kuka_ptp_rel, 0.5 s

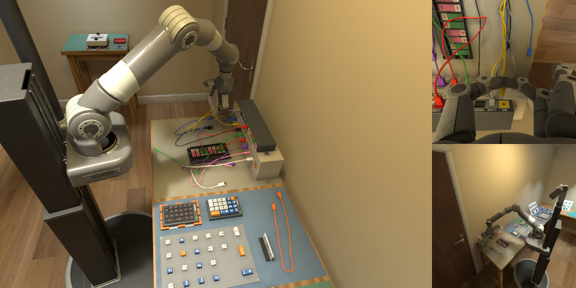R joints -3 48 29 84 -39 61 -59, 647 259 971, 1 7 -100, 17 98 7, 0, tips 0 -12 158, 30 103 172, 0 8 161, -30 103 172. Torso joints 825. Base. Camera 150 -727 1716, 33 66 -68, 92 -39 7

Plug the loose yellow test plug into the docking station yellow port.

PTP_REL {A1 -1.19, A2 4.92, A3 -1.10, A4 -6.30, A5 -0.86, A6 1.47, A7 -2.26}
SET_thumb({thumb_x 0.0, thumb_y 2.2, thumb_z -1.4})
SET_index({index_x 0.0, index_y -2.7, index_z 1.3})
SET_middle({middle_x 0.0, middle_y -2.5, middle_z -2.8})
SET_ring({ring_x 0.0, ring_y -3.2, ring_z 1.6})
